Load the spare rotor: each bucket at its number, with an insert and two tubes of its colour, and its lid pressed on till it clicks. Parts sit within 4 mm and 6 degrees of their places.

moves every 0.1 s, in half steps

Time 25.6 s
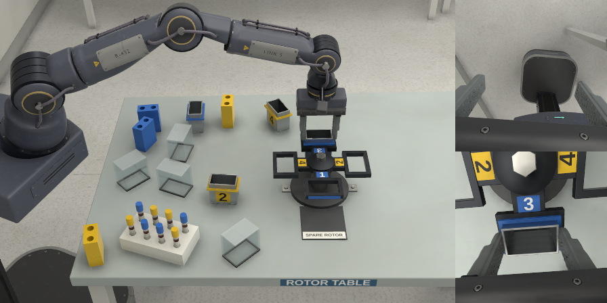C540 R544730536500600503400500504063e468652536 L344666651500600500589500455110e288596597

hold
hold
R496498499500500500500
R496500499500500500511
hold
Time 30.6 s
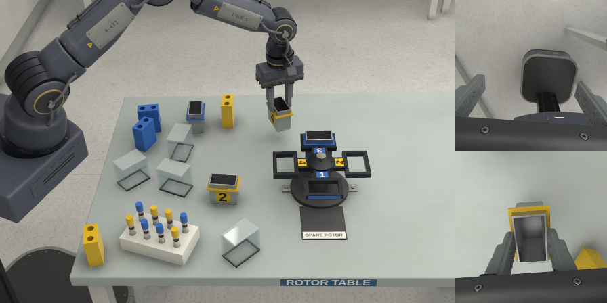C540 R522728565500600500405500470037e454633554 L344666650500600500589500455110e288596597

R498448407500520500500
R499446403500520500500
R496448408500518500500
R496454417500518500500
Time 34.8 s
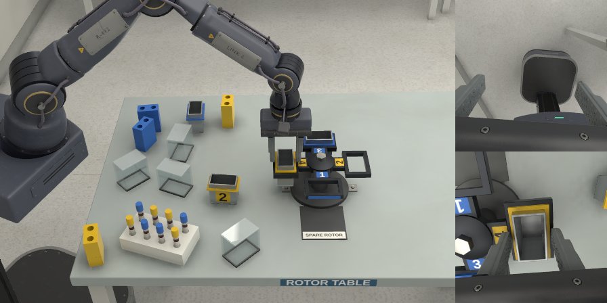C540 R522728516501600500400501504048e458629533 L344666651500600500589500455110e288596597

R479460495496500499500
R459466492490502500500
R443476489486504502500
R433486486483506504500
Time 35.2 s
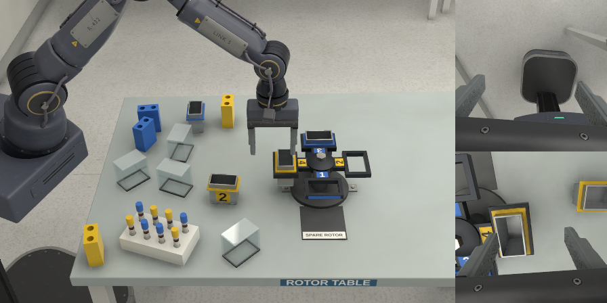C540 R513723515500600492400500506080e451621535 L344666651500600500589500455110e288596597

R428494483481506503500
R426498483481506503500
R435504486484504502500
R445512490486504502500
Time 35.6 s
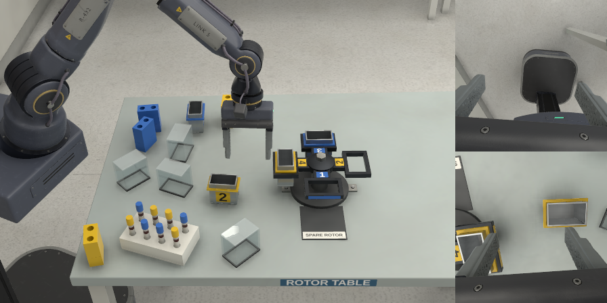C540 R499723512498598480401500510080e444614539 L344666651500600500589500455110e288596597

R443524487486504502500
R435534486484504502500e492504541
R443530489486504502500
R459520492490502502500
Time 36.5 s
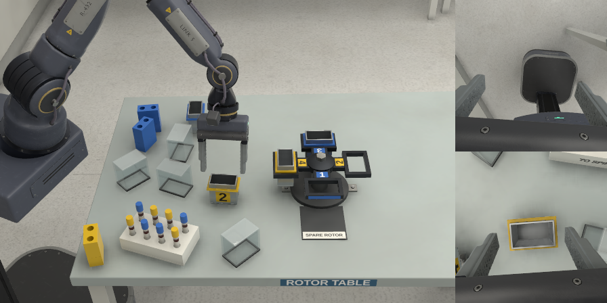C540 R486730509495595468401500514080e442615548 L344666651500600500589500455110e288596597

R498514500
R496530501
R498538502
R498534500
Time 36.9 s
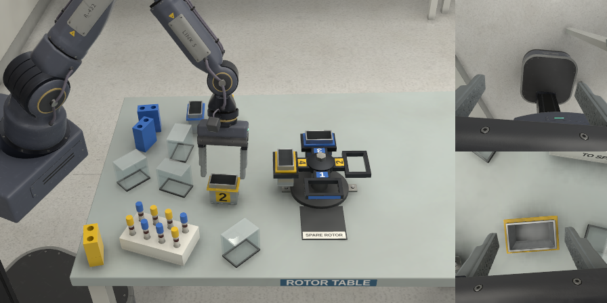C540 R486736509495595468401499514080e445619549 L344666651500600500589500455110e288596597

R498518500
R496504497
hold
R498498500500500498472
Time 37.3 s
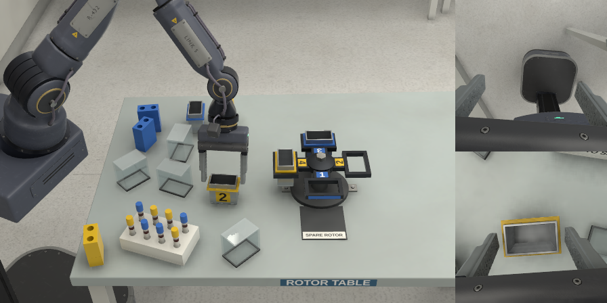C540 R486738509495595468401500514080e447620550 L344666651500600500589500455110e288596597

hold
hold
hold
hold
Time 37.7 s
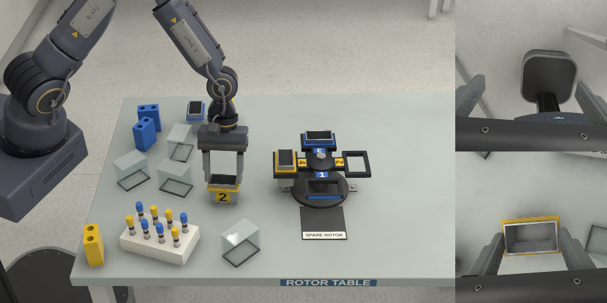C540 R486738509496595468401500514063e446620550 L344666651500600500589500455110e288596597

hold
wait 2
R500482498
R506464499500496500500
R524442500500484500500
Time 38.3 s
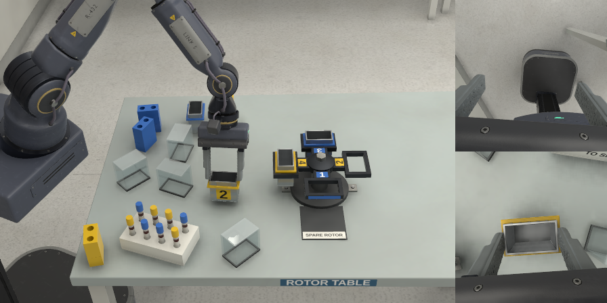C540 R486735509496595468401500513063e445618549 L344666651500600500589500455110e288596597

R540426502500474500500
R550414502500468500500
R557410500500464500500
R559416501500464500500
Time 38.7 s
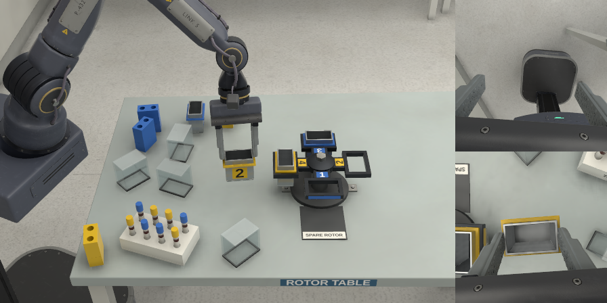C540 R497718509503595468401500490063e438610543 L344666651500600500589500455110e288596597

R558428503500464500500
R556454502500464500500
R558476503500464500500
R558492503500464500500
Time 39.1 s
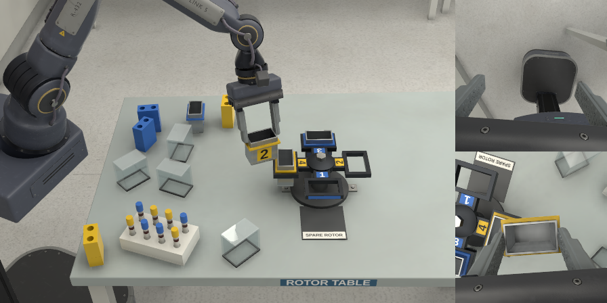C540 R510708510511595470407499464063e438609539 L344666651500600500589500455110e288596597

R558494503500464500500
R558494503500462498500
R558494503500462498500
R558496503500464498500
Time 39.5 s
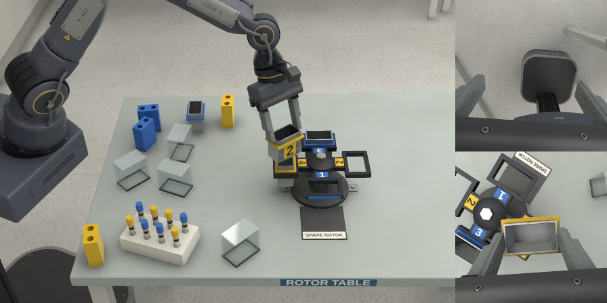C540 R523707511519595474420499439063e444613536 L344666651500600500589500455110e288596597

R558496503500464500500
R556496504500464500500
R556496504500464498500
R558496505500462498500
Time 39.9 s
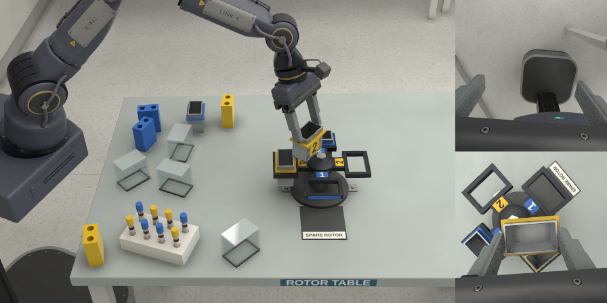C540 R536707512525595480439499421063e450619533 L344666651500600500589500455110e288596597

R556498504500462500500
R558498505500462500500
R556498504500464498500
R554502504500466498500
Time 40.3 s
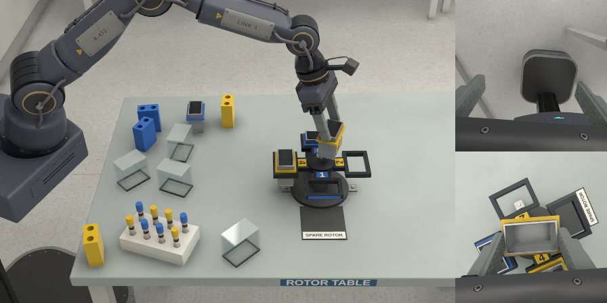C540 R549707513529595488464499407063e457627528 L344666651500600500589500455110e288596597

R550510504500466498500
R548520503500468500500
R548526503502468500500
R538522504502474498500
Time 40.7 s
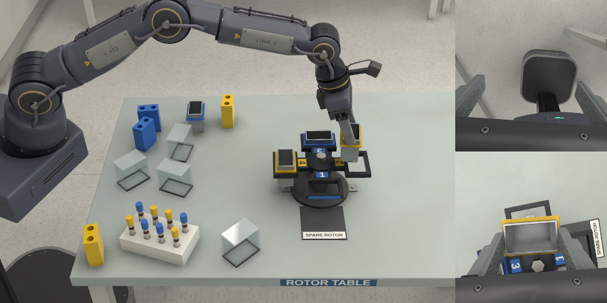C540 R560712514531595496488500401063e465641524 L344666651500600500589500455110e288596597

R524512502500484498500
R510502502498492498500
hold
hold
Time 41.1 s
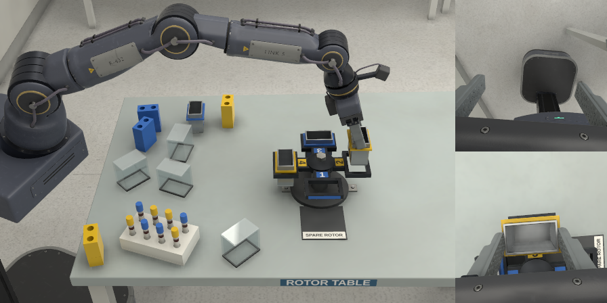C540 R563714515532595498495500400063e467646522 L344666651500600500589500455110e288596597

hold
R496506497502500500500
R494516497
R494524497
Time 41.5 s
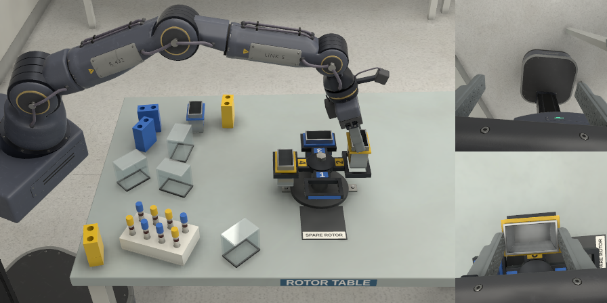C540 R563716514532595499495500400063e467647522 L344666651500600500589500455110e288596597

R496526499
R496532499
R498534500
R498532500
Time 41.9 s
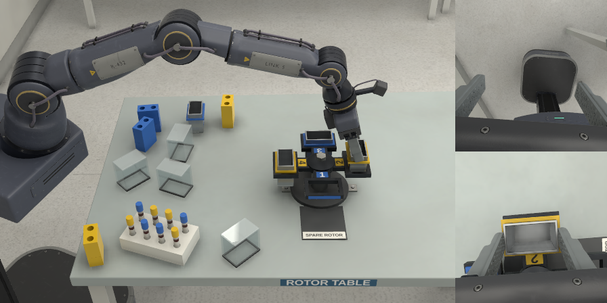C540 R563724515532595499495500400063e468649522 L344666651500600500589500455110e288596597

R496530499
R496526499
R496516499
R498506500
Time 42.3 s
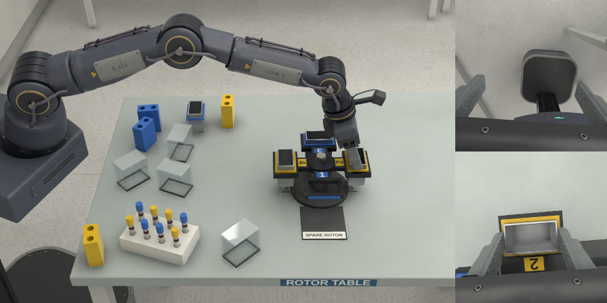C540 R563729514532595499495500400063e469652522 L344666651500600500589500455110e288596597

R498500500500498500500
hold
hold
R496498499500500500511
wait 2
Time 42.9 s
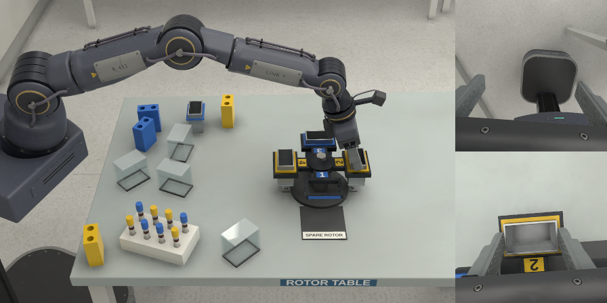C540 R563729515532595499496500400063e469652522 L344666651500600500589500455110e288596597

hold
hold
hold
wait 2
R496480499
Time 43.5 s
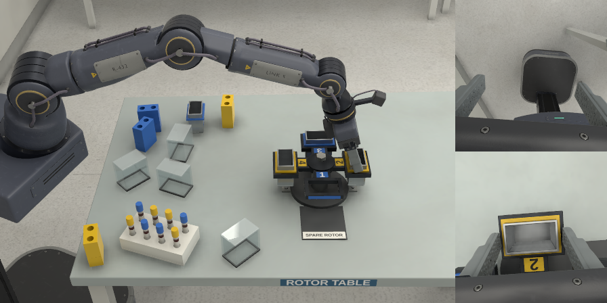C540 R563729515532595499496500400074e469652522 L344666651500600500589500455110e288596597

R491464503500500500506
R473460516500500502500
R453468529499500504500
R433476544499500506500
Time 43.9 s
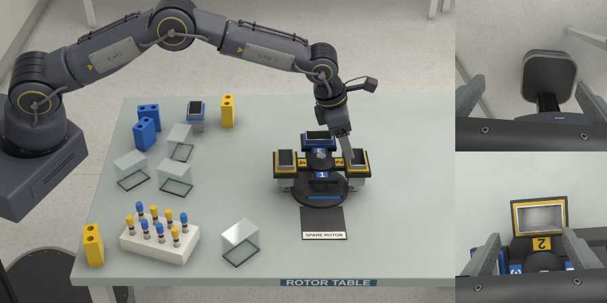C540 R556722519530595499496500400080e466643524 L344666651500600500589500455110e288596597

R417484556499500508500
R408490563501500508500
R406494563500500510500
R408496563500498510500
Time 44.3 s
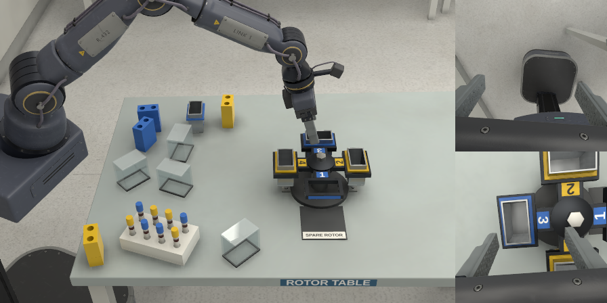C540 R537721533524597499496500400080e456626531 L344666651500600500589500455110e288596597

R405498565500498510500
R405498565500500510500
R405500565500500510500
R405502566500498510500
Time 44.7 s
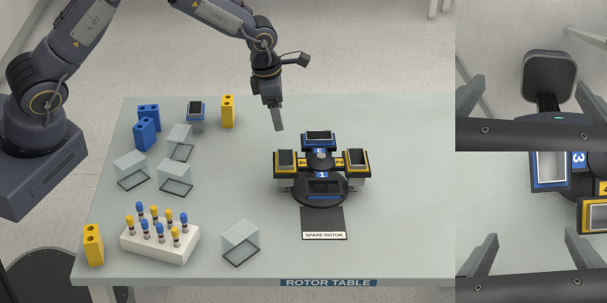C540 R518721547517598499497500400080e447616535 L344666651500600500589500455110e288596597

R405506565500500510500
R405510565500500510500
R408512563498498510500
R410514561498498510500
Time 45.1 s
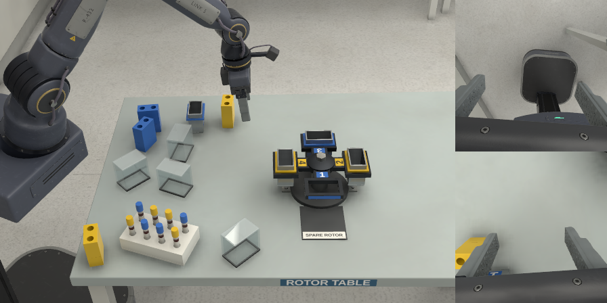C540 R498724560511599499498499400080e440611540 L344666651500600500589500455110e288596597

R405516565500500510500
R408518563501500508500
R408520563501500508500
R412520559501498508500
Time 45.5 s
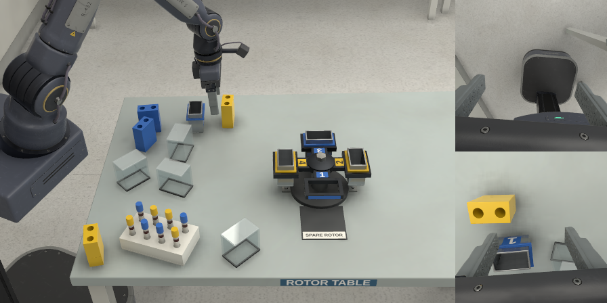C540 R478728574504600499498499400080e435609547 L344666651500600500589500455110e288596597

R421520553501498508500
R439516541501500508500
R455510530
R478504513
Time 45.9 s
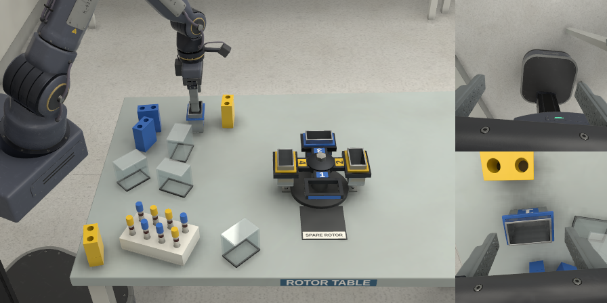C540 R467731582500600499499499400080e432609552 L344666651500600500589500455110e288595597

R491500503
hold
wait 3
R500498498
R502498498
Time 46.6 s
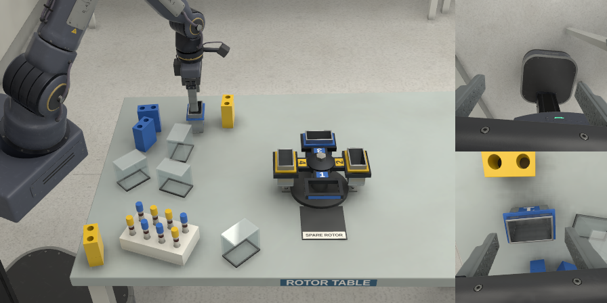C540 R467731582500600499499499400080e432609552 L344666651500600500589500455110e288595597

hold
hold
hold
R496508499
R494518499
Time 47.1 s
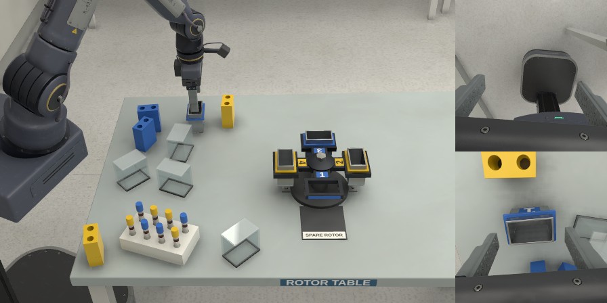C540 R467732583500600499499499400080e432609553 L344666651500600500589500455110e288595597

R494526499
R496528501502498500500
R496526499
R498520498
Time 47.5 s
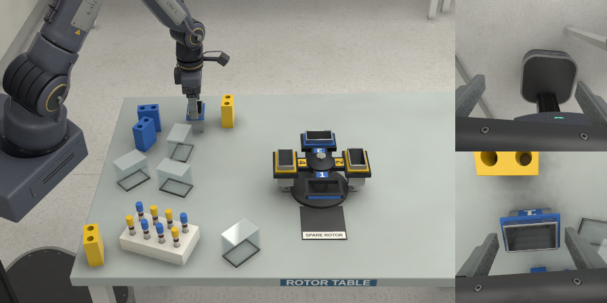C540 R466738583500600500500500400080e435612556 L344666651500600500589500455110e288596597

R500510498
hold
hold
R498498500500500500472
hold
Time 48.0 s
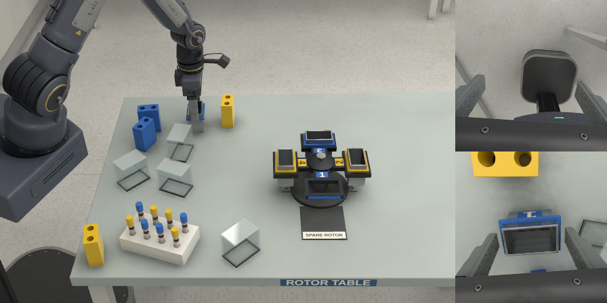C540 R466739583500600500499500400080e435613556 L344666651500600500589500455110e288595597

hold
hold
hold
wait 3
R501482496500502500500
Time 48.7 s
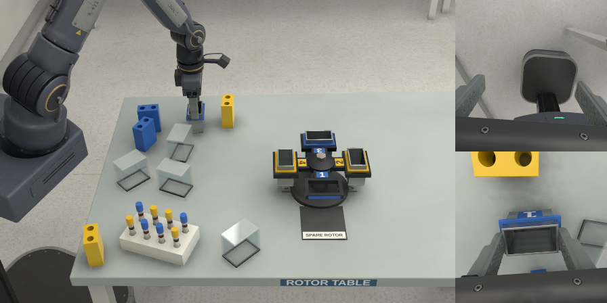C540 R466739583500600500499500400063e435613556 L344666651500600500589500455110e288595597

R505462493500504500500
R515442478500510500500
R530424464500518500500
R537416453500524500500
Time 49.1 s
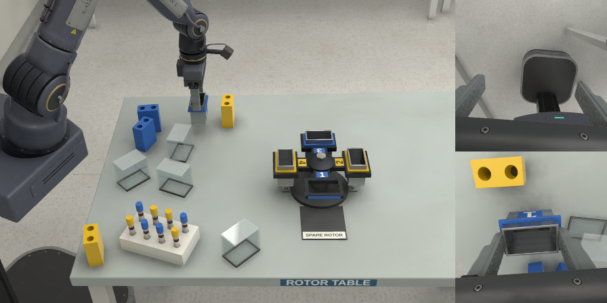C540 R470728579499600500492500400063e432608549 L344666651500600500589500455110e288595597

R540418447498526500500
R545438442498530500500
R554460437500534500500
R559478430500536500500
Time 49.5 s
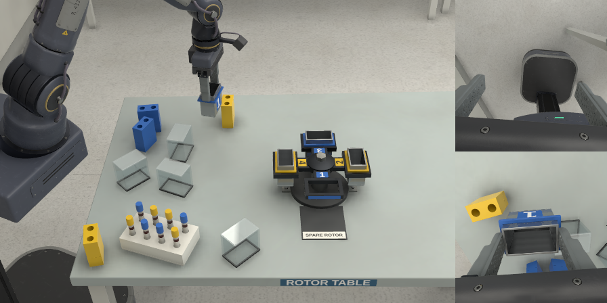C540 R480715567499600500470499405063e429603540 L344666651500600500589500455110e288596597

R559486428500536500500
R557488428500536498500
R557488428500538498500
R559486428500538500500
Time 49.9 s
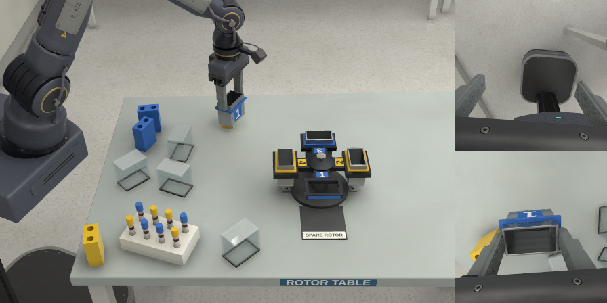C540 R493712552500600500445500416063e433605537 L344666651500600500589500455110e288596597

R559486428500538500500
R559486430500536500500
R559486428498536498500
R560488426498538498500
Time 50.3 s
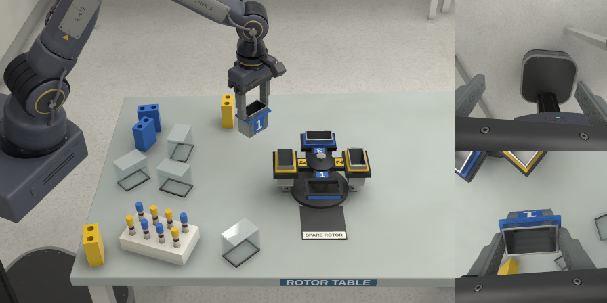C540 R506710536499600500424499435063e440610536 L344666651500600500589500455110e288596597

R559490428500538500500
R557492430500536500500
R559492428500538498500
R557492428500536498500
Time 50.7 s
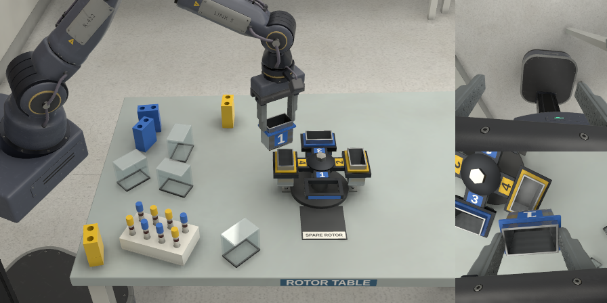C540 R519708521499600500409499458063e449618534 L344666651500600500589500455110e288596597

R558494426500536500500
R559496428500538500500
R557498432498536498500
R555510433498534498500
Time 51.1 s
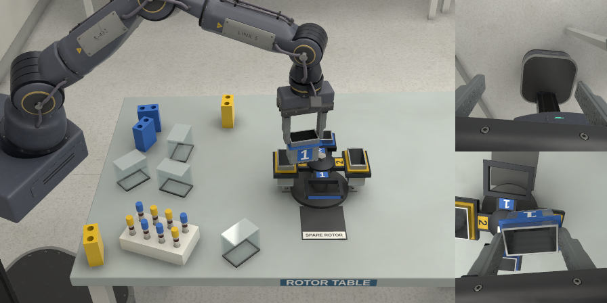C540 R533708506499600500401499485063e460631528 L344666651500600500589500455110e288596597

R552524437500532498500
R540530449500526498500
R525522467500516498500
R510510485500508498500
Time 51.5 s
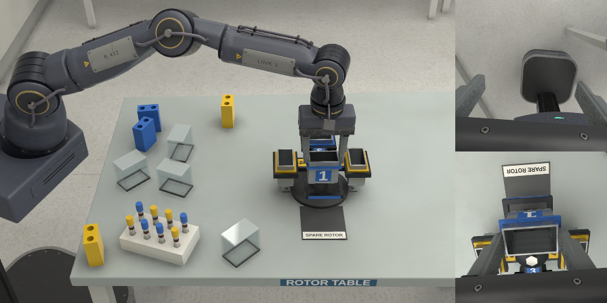C540 R541714495499600500400499503063e467647519 L344666650500600500589500455110e288596597

hold
hold
hold
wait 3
R496494499
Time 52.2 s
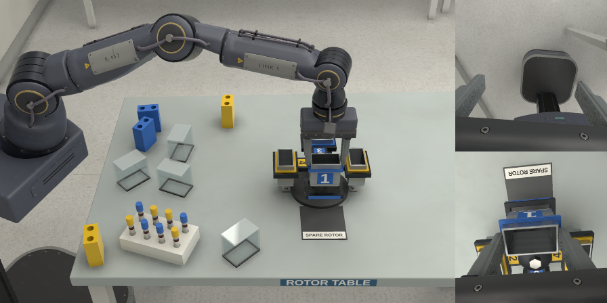C540 R542714495500600501400500505063e467648518 L344666651500600500589500455110e288596597

hold
hold
hold
R498508500
R498518498500498500500
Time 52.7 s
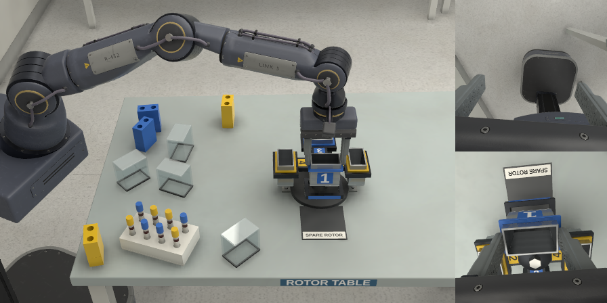C540 R542715495500600501400500505063e467648518 L344666651500600500589500455110e288596597

R498526498
R498528498
R498530500500500500500
R496532499
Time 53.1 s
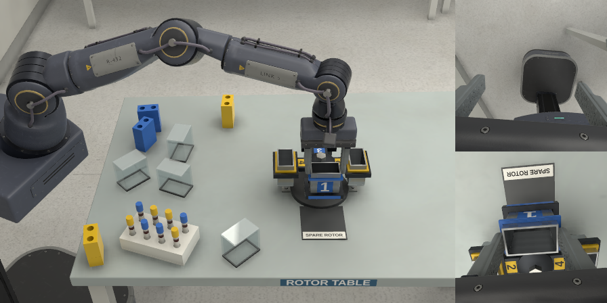C540 R542721495499600501400499504063e468651518 L344666651500600500589500455110e288596597

R496534499
R496532499
R498526500
R498518500
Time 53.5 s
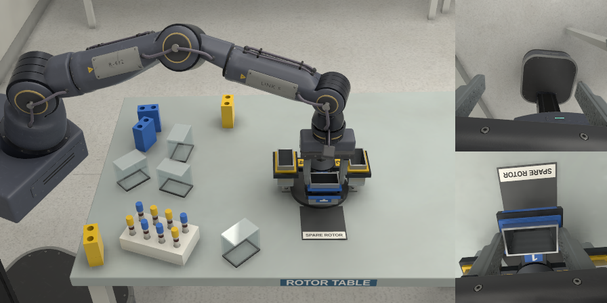C540 R542729495499600500400499504063e469654518 L344666651500600500589500455110e288596597

hold
hold
R498498500
hold
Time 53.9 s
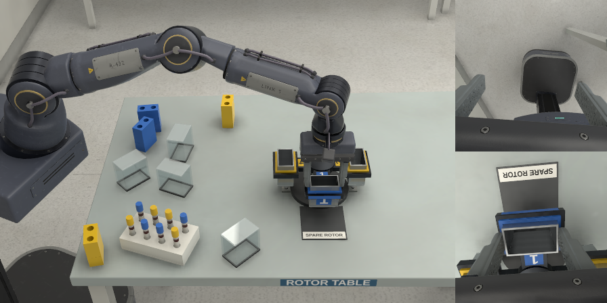C540 R542730495500600501400500504063e469655518 L344666651500600500589500455110e288596597

R496498499500500500511
hold
hold
hold
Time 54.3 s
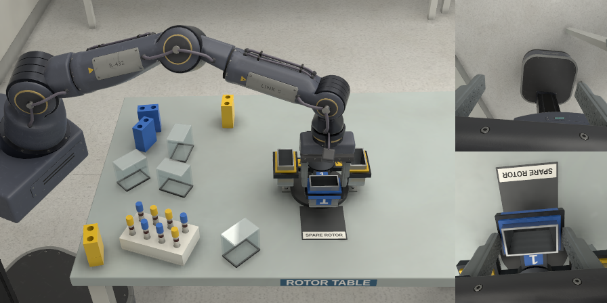C540 R542730495499600500400499504074e469654518 L344666651500600500589500455110e288596597

hold
hold
R496480499
R492464497500502500500
R477460494498508500497
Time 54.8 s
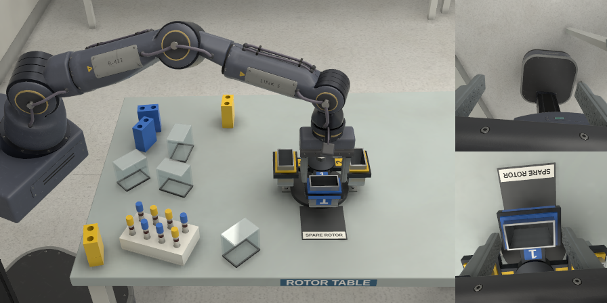C540 R541726494499600500400499505074e469652519 L344666651500600500589500455110e288596597

R455470489496514499500
R428476483494522499500
R402484477494528501500
R389486473493534503500
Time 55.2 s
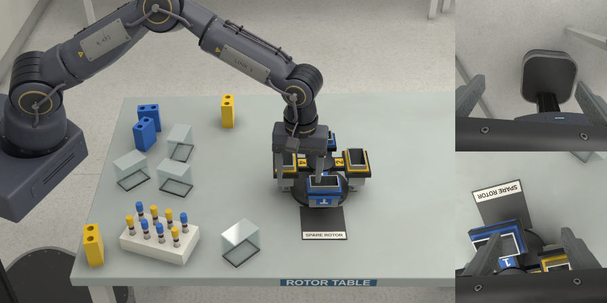C540 R525722491499600497403500522071e462634525 L344666651500600500589500455110e288596597

R389488473491534505500
R385490472491536505500
R385492474491534505500
R387494473493534505500
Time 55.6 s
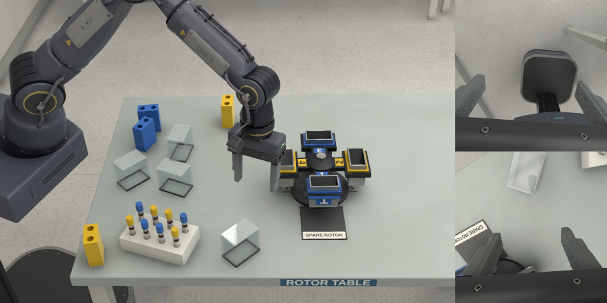C540 R501720485495599491411500547071e452620528 L344666651500600500589500455110e288596597

R387494473493534505500
R387496475493536505500
R385498474493536507500
R385502474493534507500
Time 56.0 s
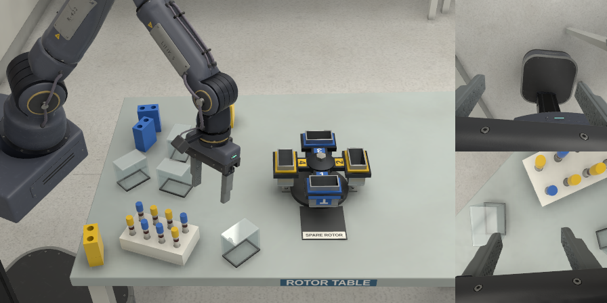C540 R477720480489599488427500568071e443611528 L344666651500600500589500455110e288596597

R388504475495534507500e477480503
R387506475495534507500
R387508475495534507500
R387510475495534507500
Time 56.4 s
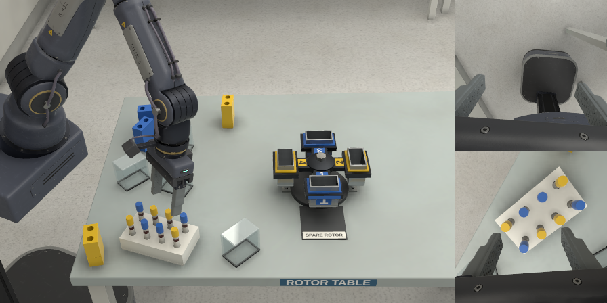C540 R453722474481598488446500584071e438607528 L344666651500600500589500455110e288595597

R386512477495536509500
R388514477497534510500
R390516477497534508500
R390516477497534508500
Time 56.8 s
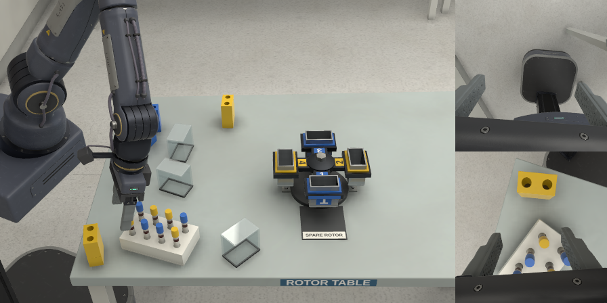C540 R430725470473596491469500595071e439607524 L344666651500600500589500455110e288595597

R398516478499530508500
R422512484499522506500
R449508490499516504500
R475504494
